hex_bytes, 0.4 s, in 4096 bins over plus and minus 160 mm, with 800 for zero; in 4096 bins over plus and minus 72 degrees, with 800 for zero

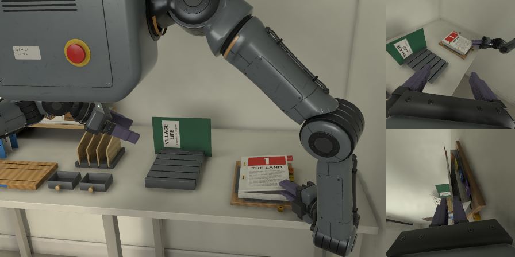R 241 616 947, -45 7 89, 12 99 -2, 17. L -189 435 981, 78 56 26, 32 0 -95, 94. Base. Camera 673, -2 41 91, 100 4 0

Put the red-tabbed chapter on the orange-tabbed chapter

80B8027A6800800800D3F800800800800800800000800800800
